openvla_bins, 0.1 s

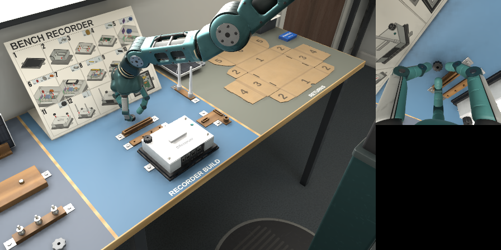R -181 -41 1052, 0 76 64, 82 37 -44, 34, tips 0 -25 152, 22 13 152, -22 12 152. Base. Camera 1486, 1 -76 -65

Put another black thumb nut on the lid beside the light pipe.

128 130 130 129 127 129 59 128 128 128 128 128 128 128 128 128 128 128 128
